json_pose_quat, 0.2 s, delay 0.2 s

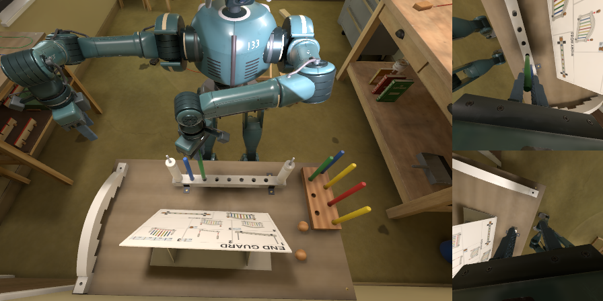R 387 -413 330, -1 0 -100, -87 -50 1, 48. L 419 -104 250, 0 0 -100, 87 -50 0, 15. Base. Camera 726 -16 807, -50 0 -87, -2 100 1
{"right": {"position": [0.387, -0.413, 0.330], "rotation": [0.002, 0.866, -0.500, -0.004], "gripper": 0.048}, "left": {"position": [0.419, -0.104, 0.250], "rotation": [0.000, -0.866, -0.500, -0.002], "gripper": 0.015}, "base": [0.000, 0.000, 0.000]}

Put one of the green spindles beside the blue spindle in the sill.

{"left": {"position": [0.419, -0.102, 0.237], "rotation": [0.000, -0.866, -0.500, -0.001], "gripper": 0.000}}
